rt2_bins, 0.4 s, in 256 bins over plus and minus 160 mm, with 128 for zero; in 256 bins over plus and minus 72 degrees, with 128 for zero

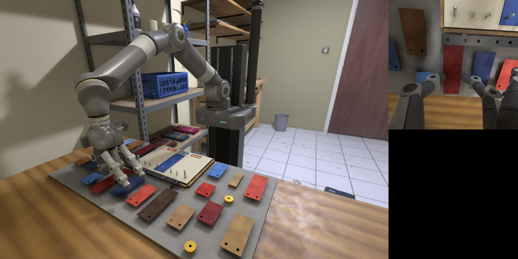R 713 -87 56, 0 0 -100, -1 100 0, 35, tips 0 -30 176, 30 125 157, 0 28 178, -30 125 157. Base. Camera 1014 457 408, -79 -51 -35, -53 85 -3

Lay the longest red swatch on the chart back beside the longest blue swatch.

0 128 128 121 128 128 128 212 128 132 128 128 128 128 128 124 128 128 128 128 128 128 128
